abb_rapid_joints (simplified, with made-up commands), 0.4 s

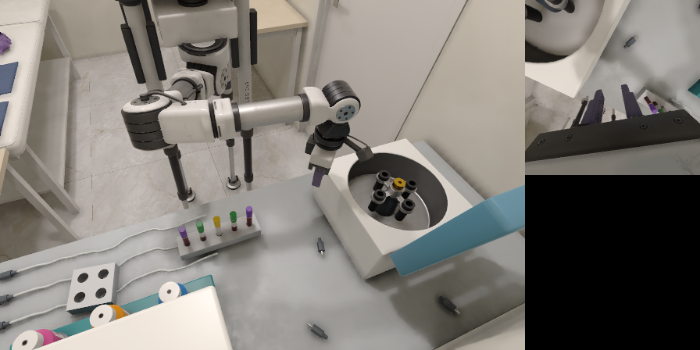R joints 35 107 -79 114 -71 93 35, 633 182 204, 2 -1 -100, 72 -69 2, 32. Torso joints 590. Base. Camera 1017 -130 775, -59 24 -77, 35 94 3
MoveAbsJ [34.6,106.6,-79.4,114.0,-71.5,92.8,35.3], v10, fine, tool0;
g_MoveTo 31.6;
Set_torso [590.4];
Set_base [0.0,0.0,0.0];

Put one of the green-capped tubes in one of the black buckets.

MoveAbsJ [52.1,105.6,-76.4,121.9,-70.0,92.9,26.2], v300, fine, tool0;
Set_torso [591.3];
Set_base [0.0,-0.2,0.0];
